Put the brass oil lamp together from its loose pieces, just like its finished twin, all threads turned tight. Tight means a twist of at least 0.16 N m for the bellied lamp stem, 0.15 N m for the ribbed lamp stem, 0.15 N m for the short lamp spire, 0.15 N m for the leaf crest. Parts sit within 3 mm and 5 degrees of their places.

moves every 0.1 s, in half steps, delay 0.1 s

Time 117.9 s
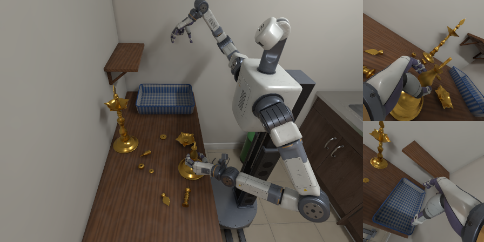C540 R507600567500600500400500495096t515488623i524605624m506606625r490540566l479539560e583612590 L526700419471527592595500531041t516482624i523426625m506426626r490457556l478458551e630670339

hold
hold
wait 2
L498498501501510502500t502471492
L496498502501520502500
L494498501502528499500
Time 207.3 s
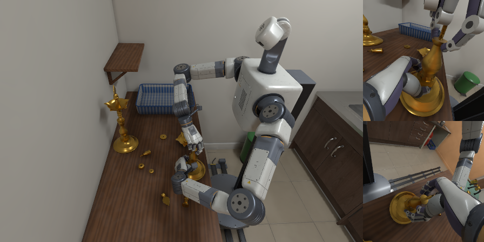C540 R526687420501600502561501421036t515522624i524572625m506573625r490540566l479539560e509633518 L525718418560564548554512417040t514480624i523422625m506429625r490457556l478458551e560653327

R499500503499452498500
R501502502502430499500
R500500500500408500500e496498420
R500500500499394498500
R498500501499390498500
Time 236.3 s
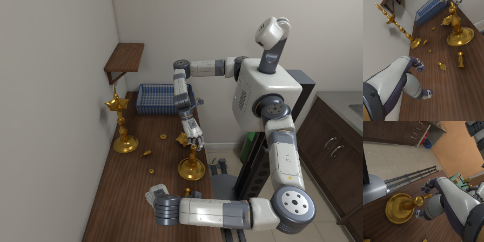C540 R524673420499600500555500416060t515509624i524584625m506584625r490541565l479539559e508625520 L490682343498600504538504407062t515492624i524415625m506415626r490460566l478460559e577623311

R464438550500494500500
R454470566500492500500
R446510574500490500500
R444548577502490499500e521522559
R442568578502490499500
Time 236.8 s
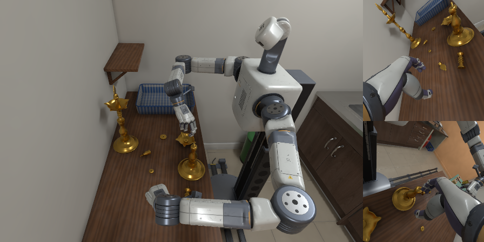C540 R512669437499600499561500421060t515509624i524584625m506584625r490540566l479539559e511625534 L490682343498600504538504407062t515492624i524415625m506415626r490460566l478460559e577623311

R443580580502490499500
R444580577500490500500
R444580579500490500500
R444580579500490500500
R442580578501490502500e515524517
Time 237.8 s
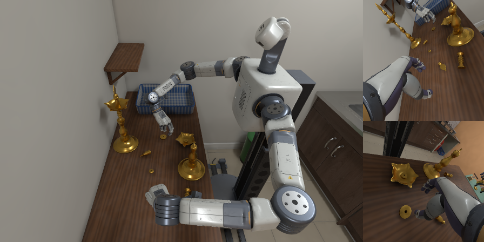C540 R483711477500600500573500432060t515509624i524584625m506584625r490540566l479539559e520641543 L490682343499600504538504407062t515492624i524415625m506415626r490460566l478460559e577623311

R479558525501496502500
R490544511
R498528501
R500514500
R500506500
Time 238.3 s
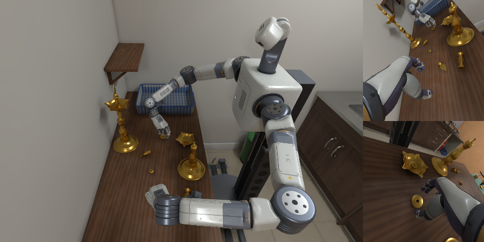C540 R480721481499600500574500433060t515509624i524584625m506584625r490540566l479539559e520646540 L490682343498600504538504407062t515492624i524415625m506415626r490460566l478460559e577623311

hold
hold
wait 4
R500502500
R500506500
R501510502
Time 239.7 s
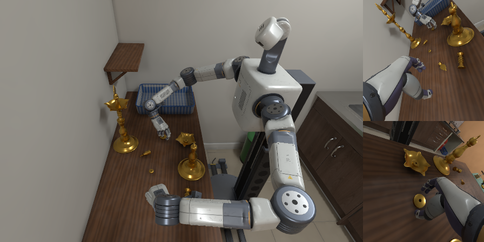C540 R480725481499600500574500433060t515509624i524584625m506584625r490540566l479539559e520648539 L490682343499600504538504407062t515492624i524415625m506415626r490460566l478460559e577623311

R500512500
R500512500
R500508500
hold
hold
Rt500505500i500495500m500495500
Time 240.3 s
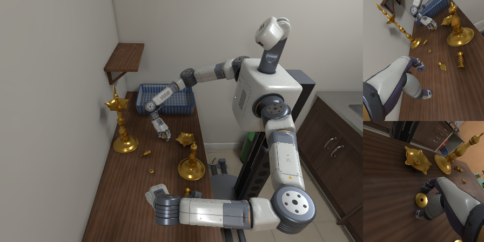C540 R480727481499600500574500433060t515509624i524584625m506584625r490540566l479539559e521649538 L490682343498600504538504407062t515492624i524415625m506415626r490460566l478460559e577623311

hold
Rt500505500i500495500
Rt500504500i500495500m500495500
Rt500504500i500495500m500495500
Rt499504500i500495500
Rt499504500i500495500m500496500
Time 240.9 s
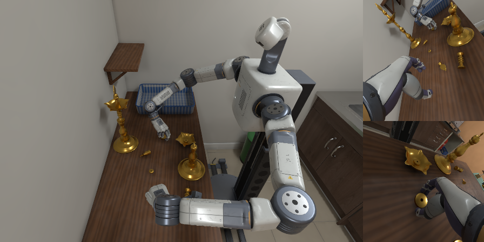C540 R480727481499600500574500433046t516516624i524577625m506576625r490540566l479539559e521649538 L490682343498600504538504407062t515492624i524415625m506415626r490460566l478460559e577623311

Rt500504500i500495500m500496500
Rt500504500i500495500m500496500
Rt500504500i500495500m500501500
Rt500499500i500495500m500501500
Rt500502500i499499500m500499500
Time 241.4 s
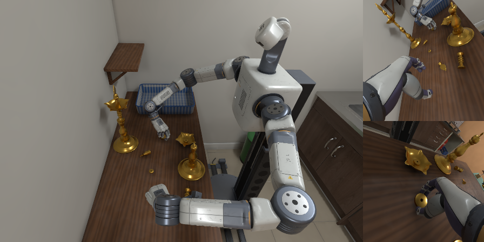C540 R480727481499600500574500433039t515519625i524572626m506573625r490540566l479539559e521649538 L490682343498600504538504407062t515492624i524415625m506415626r490460566l478460559e577623311

Rt501508499i499497499m500495499r500500499l500500499
Rt501515497i499494498m500493498r500500497l500500497
Rt501516497i499493498m500493498
Ri499492499m500493498r500500497
Rr500500497l501501498
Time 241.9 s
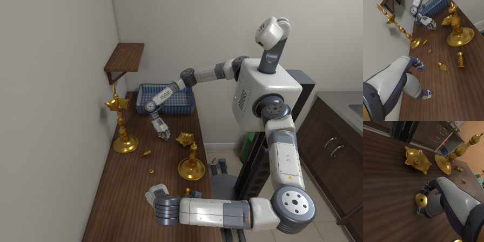C540 R480727481499600500574501433037t515520624i524572625m506572625r490540563l479540556e521649538 L490682343498600504538504407062t515492624i524415625m506415626r490460566l478460559e577623311

Rl501501498
Rr500500497l501501498
R500500500r500500497l500500498e496492500
R500492500
R501478497r500501498l500500498
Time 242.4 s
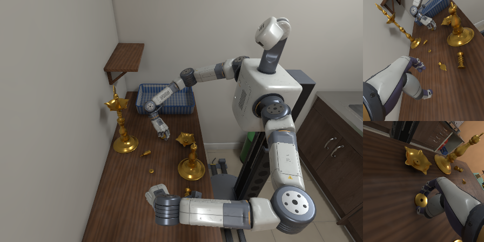C540 R480727481499600500574500433037t515520624i524571626m506571625r490540559l479540553e520648538 L490682343499600504538504407062t515492624i524415625m506415626r490460566l478460559e577623311

R505456491500498500500
R515436480500496500500
R531424459500494500500r499501499l500501499
R546422438500492500500
R556416423500490500500e485468496
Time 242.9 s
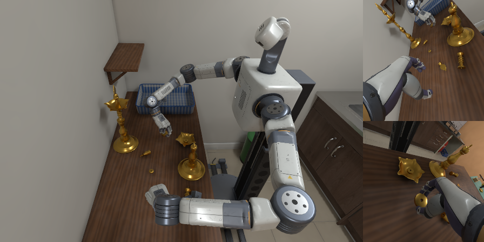C540 R486711473499600500577501436037t515520624i524571626m506571625r490541557l478541552e519642542 L490682343499600504538504407062t515492624i524415625m506415626r490460566l478460559e577623311

R558416417500490500500r500501499e480464485
R560416416499490498500
R562418416499490498500
R562416416499490498500
R562416416500490500500e474470450
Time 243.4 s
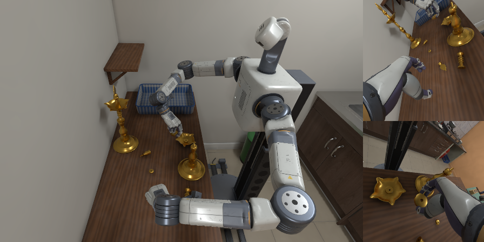C540 R502689451499600500583501444037t515520624i524571626m506571625r490542556l478542551e514634535 L490682343499600504538504407062t515492624i524415625m506415626r490460566l478460559e577623311

R560418416500490500500e474464444
R563418413500490500500e474462435
R565424412499490498500e477466427
R564438415497490499500e481472423
R558466422498490501500e488486428
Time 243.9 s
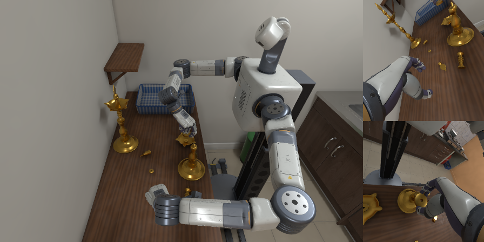C540 R519669429499600500587501451037t515520624i524571626m506571625r490542556l478542551e507625517 L490682343499600504538504407062t515492624i524415625m506415626r490460566l478460559e577623311

R548494433500492500500e494496435
R528516460
R512524483
R501518497
R500510500
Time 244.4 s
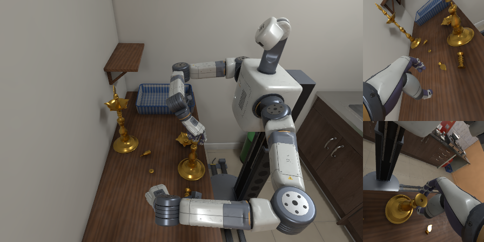C540 R526671419499600500589501455037t515520624i524571626m506571625r490542556l478542551e507626508 L490682343499600504538504407062t515492624i524415625m506415626r490460566l478460559e577623311

hold
hold
hold
hold
hold
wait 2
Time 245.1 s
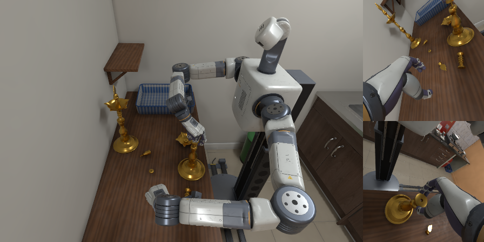C540 R526672419499600500589501455037t515520624i524571626m506571625r490542556l478542551e507627508 L490682343499600504538504407062t515492624i524415625m506415626r490460566l478460559e577623311

hold
R498502501
R496504502
R496508500
R497510499
R500510500
R500510500
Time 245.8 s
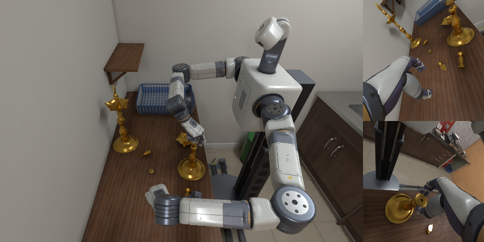C540 R525674419499600500589501454037t515520624i524571626m506571625r490542556l478542551e507627508 L490682343499600504538504407062t515492624i524415625m506415626r490460566l478460559e577623311

R500510500
R500512500
R500512500
R500512500
R500510500
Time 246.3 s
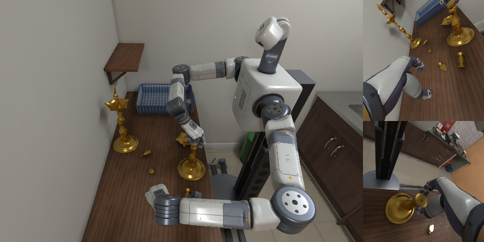C540 R525677419499600500589501455037t515520624i524571626m506571625r490542556l478542551e507630508 L490682343498600504538504407062t515492624i524415625m506415626r490460566l478460559e577623311

R500508500
R500506500
hold
R500500500
hold
hold
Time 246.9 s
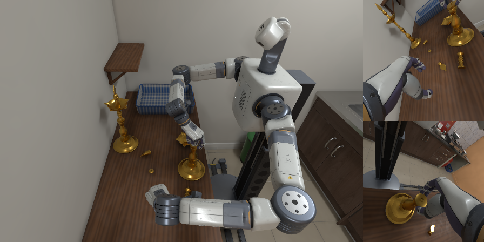C540 R525678419499600500589501455037t515520624i524571626m506571625r490542556l478542551e508630508 L490682343498600504538504407062t515492624i524415625m506415626r490460566l478460559e577623311

hold
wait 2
Rt500510498i500495499m500496499 L504504505500508500500t500491500i500508500m500509500
Rt500502500i500499500m500499500 L509508509500520500500t500495500i500502500m500502499
R500498500t500498500i500502500m500502500 L516516519500538500500t501482498i499508499m500508498r500500498l500500499
R499492503t500497500i500504500m500504500 L521524526498552501500t500496500i500505500m500505500r499500500l500501500
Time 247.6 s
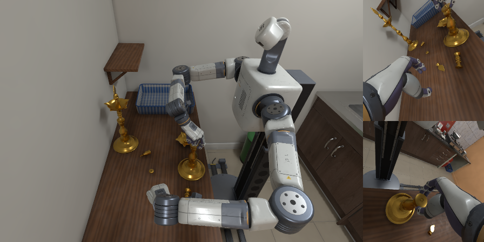C540 R525678419499600500589501455039t515518625i524572626m506572625r490542556l478542551e507630508 L492683345499600504524504403050t515484624i523419625m506420625r490460566l478460559e574624311

R499476507t500494500i500508500m500507500r500500501l500500501 L526528532498562501500t500497500m500504500
R497464517500506500500t500494500i500509500m500508500r500500503 L529528533498566501500i501500501r500500501
R494466545500516500500i500506500r500499503l501498505 L529528533500566500500t501486498i500506499m500505499r500499499l501500499
R490474578500528500500r500498507l500499503 L529530533500566500500t500501501i500501500m500500501r501500500l501500500
R485486609500540500500l501497504e524488637 L528528536498566501500t500491499i499507499m500505499r500500499l501499499
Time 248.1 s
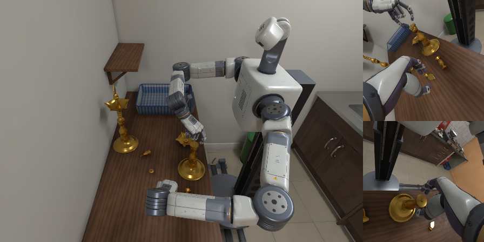C540 R524671428499600500584501445054t514512624i524581626m506581625r490541560l478540555e508627519 L499691353500600504467503406032t516474623i524427625m506426625r490460565l479461559e565629315

R482496626499546498500t501500500l501498503e543486657 L528528536498566501500t499507501i500499501m500499501r500500501l500500501
R481504633499548498500r500500502l501499503 L530528535498568501500i500499500
R479508629500546500500r500500502 L529528533498566501500
R474512627500546500500 L529530533498566501500
R469514627502548499500l500500501 L528530531498566501500
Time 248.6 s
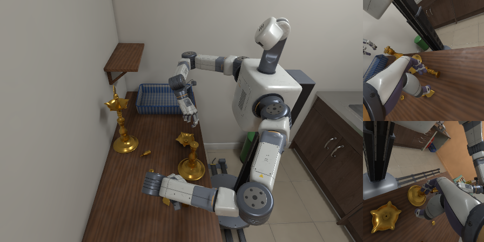C540 R518672461499600499554500416055t515512624i524581626m506581625r490540566l479539558e525626558 L507698362500600502419501441039t515480624i524426625m506426626r490460566l479461560e557634320

R470516629501548497500e609486610 L531530532497566499500e468512522
R470516629500548500500e614480597 L529528533497566499500e470508521
R470516629500548500500e615482581 L529528533498566501500
R469516627502548499500e610480565 L528530531500564500500
R467516628502548499500 L524534527500554500500
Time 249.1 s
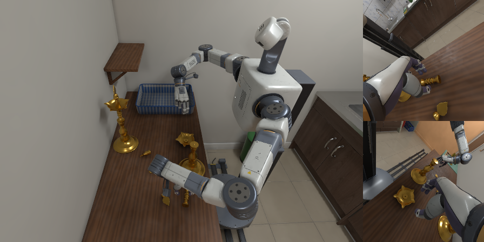C540 R511675492499600499517500401055t515512624i524581626m506581625r490540566l479539559e549623579 L514705369500600501400500492040t515480624i524426625m506426626r490460566l479461560e551636325

R468516625500546500500 L516540521500540500500
R471516622500546500500 L510540511500524500500
R472516615500542500500 L504538505500510500500
R478512585502532499500 L503526501
R486506555502522499500 L500514500
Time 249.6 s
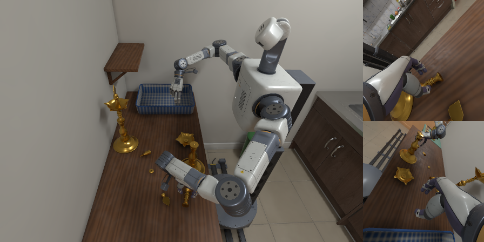C540 R504679523500600499477499403055t515512624i524581626m506581625r490540566l479539559e573618589 L517715373500600501402500518040t515480624i524426625m506426626r490460566l479461560e547641329

R494502525
R497502508 L499502498
hold
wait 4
L500502500
L500508500
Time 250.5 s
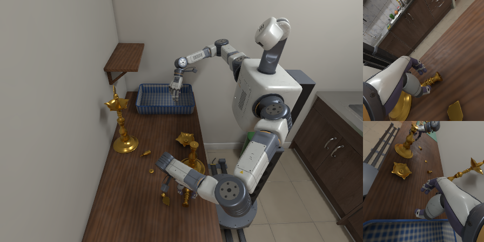C540 R502680528500600500471500404055t515512624i524581626m506581625r490540566l479539559e577617589 L517716373500600501402500517040t515480624i524426625m506426626r490460566l479461560e547641329

L501512502
L501512502
L501512502
L500512500
L498512501
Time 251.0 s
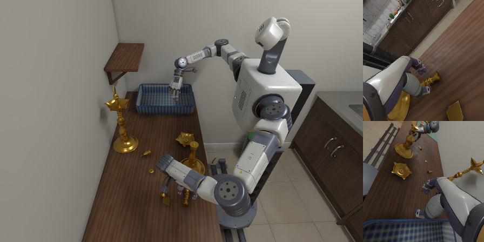C540 R502680528500600500471500404055t515512624i524581626m506581625r490540566l479539559e577617589 L517719373500600501402500517040t515480624i524426625m506426626r490460566l479461560e547642330

L498512501
L501512502
L500510500
L500512500
L500512500
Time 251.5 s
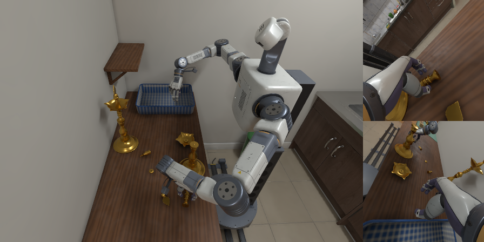C540 R502680528500600500471500404055t515512624i524581626m506581625r490540566l479539559e577617589 L517722373500600501402500518040t515480624i524426625m506426626r490460566l479461560e547644331

L500512500
L500512500
L500510500
L500506500
hold
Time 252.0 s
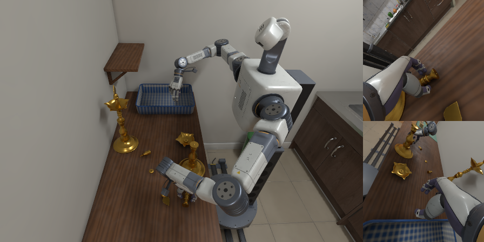C540 R502680528500600500471500404055t515512624i524581626m506581625r490540566l479539559e577617589 L517725373500600501402500517040t515480624i524426625m506426626r490460566l479461560e547645332

hold
Lt500496500i500503500m500504500
Lt500495500i500504500m500506500
Lt500495500i500504500
Lt500496500i500504500m500506500
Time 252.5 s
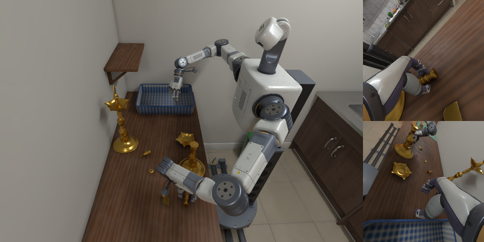C540 R502680528500600500471500404055t515512624i524581626m506581625r490540566l479539559e577617589 L517725373500600501402500517031t515476624i524430625m506431626r490460566l479461560e547645332

Lt500496500i500504500m500506500
Lt500496500i500504500m500506500
Lt500496500i500504500m500506500
Lt500496500i500504500m500501499
Lt500501500i500504500m500500499
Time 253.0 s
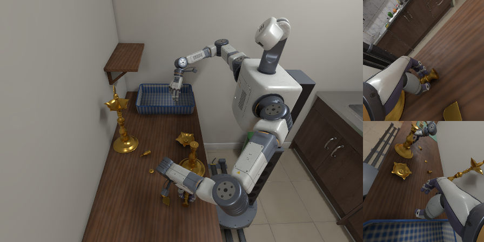C540 R502680528500600500471500404055t515512624i524581626m506581625r490540566l479539559e577617589 L517725373500600501402500517022t515472625i524435625m507437626r490460566l479461560e547645331

Lt500499500i501500500m500502499
Lt501492498i499503499m500507498r500500499l500500499
Lt502482495i499507498m499510497r500500497l501500497
Lt502475491i498511496m499512495
Lt502477492m499512495r500500497
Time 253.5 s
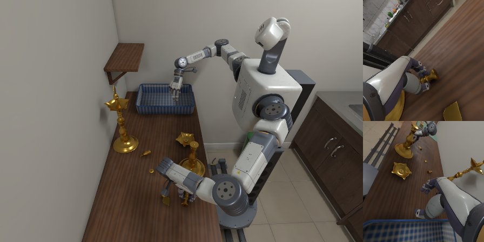C540 R502680528500600500471500404055t515512624i524581626m506581625r490540566l479539559e577617589 L517725373500600501402500517018t515470624i524437625m506438625r490460564l479461557e547645331

Lr500500497l501500497
Lm500513495
Lt501483495i499508498m500510496r500500497
Lt501485495i499507498m500509496r500500497l500500498
L500492500l500500498
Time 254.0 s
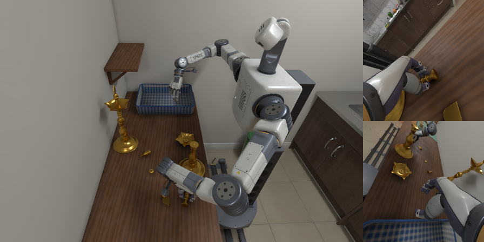C540 R502680528500600500471500404055t515512624i524581626m506581625r490540566l479539559e577617589 L517725373500600501402500517018t515470624i524437625m507438626r490460560l479461554e547645331

L500482500r500499497l500499498
L501462502503500501500t501483495m499510496
L502444508509498500500t502480494i499508498m499511496l500499499
L505428520525494501500t502478493i499509497m499512495r499499499l500499499
L508418532541488503500t502477492
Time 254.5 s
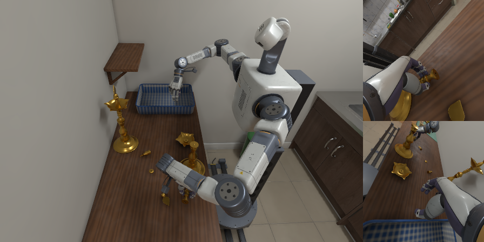C540 R502680528500600500471500404055t515512624i524581626m506581625r490540566l479539559e577617589 L517714375499600509401498516018t515470624i524437625m507438626r490459557l479460552e549641328

L511414541555486503500i498510497m499513494r500499499l500499499
L513416547563484502500r500499499
L513416551565484502500
L513416551565482502500
L514418553565482502500
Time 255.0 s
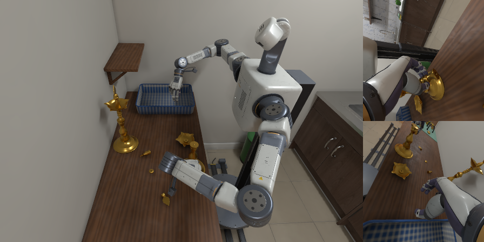C540 R502680528500600500471500404055t515512624i524581626m506581625r490540566l479539559e577617589 L520692389492581558400492498017t515470624i523437625m506438626r490458556l478459551e563635318

L514420553565484502500
L513420556566484504500
L513420556566482504500e542490485
L514424558568482503500e537498489
L515432559565484502500e528506494
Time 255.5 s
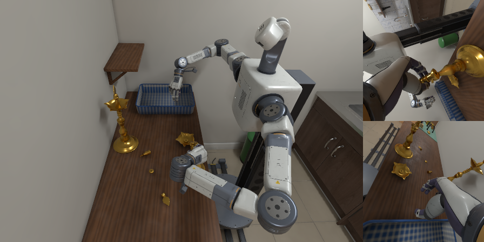C540 R502680528500600500471500404055t515512624i524581626m506581625r490540566l479539559e577616589 L523669405478536591402495479017t515470624i523437625m506438626r490458556l478459551e574633313

L516454561559486503500t501479493r500499500
L513480560550486503500
L511506546534490502500
L506522526518496500500
L502520508507500501500
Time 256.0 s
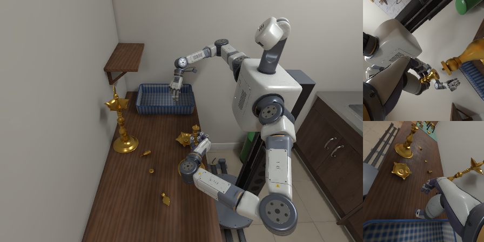C540 R502680528500600500471500404055t515512624i524581626m506581625r490540566l479539559e577617589 L526664418469501595405504469017t515470624i523437625m506438626r490457556l478459551e576640315

L501514502
L502506499500500500500
hold
hold
hold
hold
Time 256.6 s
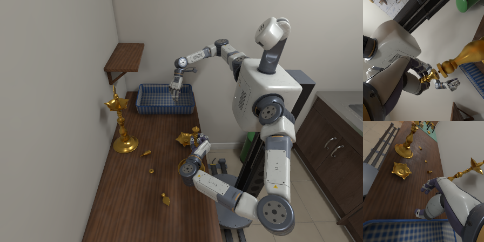C540 R502680528500600500471500404055t515512624i524581626m506581625r490540566l479539559e577617589 L526666418469500595405504469017t515470624i523437625m506438626r490457556l478459551e576641315

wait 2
L500500500
L500504500
L500508500
L500510500
L500508500
L500508500
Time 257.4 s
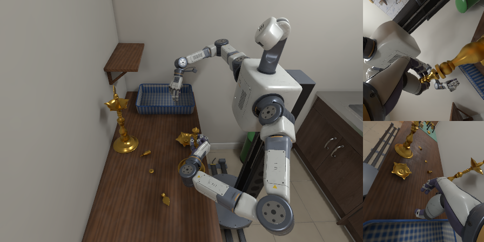C540 R502680528500600500471500404055t515512624i524581626m506581625r490540566l479539559e577617589 L526668418469500595405504469017t515470624i523437625m506438626r490457556l478459551e576642316

L501506502
L500500500
hold
L499498503
Lt499479493i499509497m499513494
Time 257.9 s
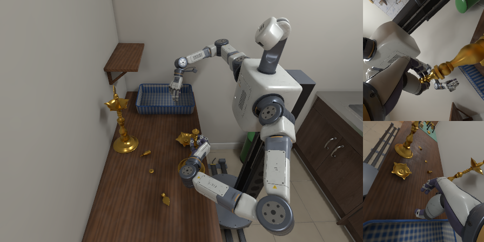C540 R502680528500600500471500404055t515512624i524581626m506581625r490540566l479539559e577617589 L526668418469500595405504469017t516470624i523437625m506439625r490457556l478459551e576642316

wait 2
L499498503501502502500
L499500503501510502500
L496500502500520500500
L494500501500528500500
L494500501500534500500
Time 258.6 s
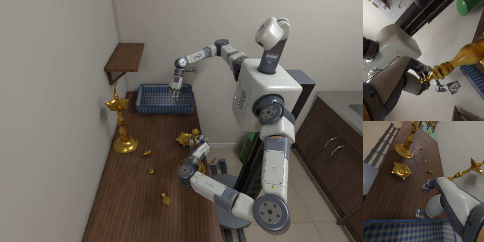C540 R502680528500600500471500404055t515512624i524581626m506581625r490540566l479539559e577617589 L526668418478499598403504478017t515470624i524437625m505439625r490457556l478459551e571645318

L494500501500536500500
L493500503498536501500
L495500503498532501500
L495498503500526500500
L497494504500516500500
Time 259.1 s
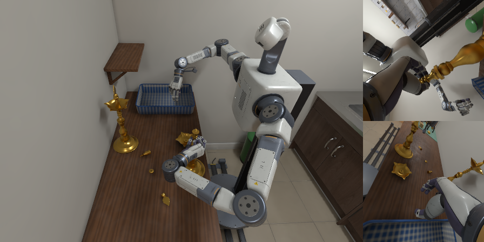C540 R502680528500600500471500404055t515512624i524581626m506581625r490540566l479539559e577617589 L525668418505499600400503505017t515470624i524437625m505439625r490457556l478459551e560649324

L499492503
L502492504
hold
hold
Lt497478492m500512494
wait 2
L501498502500500500500
